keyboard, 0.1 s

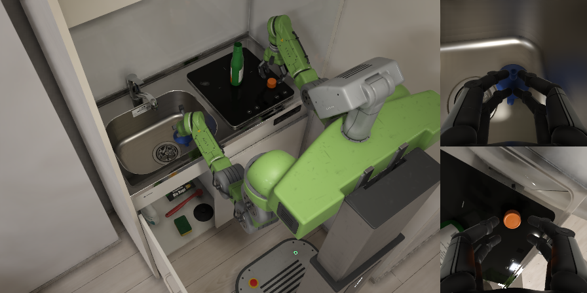R 217 1227 1271, 0 100 0, 89 0 -45, 48, tips 19 -32 147, 18 32 147, -18 32 147, -18 -32 146. L -164 1386 1111, -25 81 53, 90 -1 43, 13, tips 19 14 147, 18 -15 147, -18 -9 147, -18 6 147. Camera 2004, 0 81 59, 100 1 0

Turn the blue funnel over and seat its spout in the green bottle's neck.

R> x1 L> x3 thumb 0 -3 -1 index 0 4 -1 middle 0 1 -1 ring 0 -3 -1
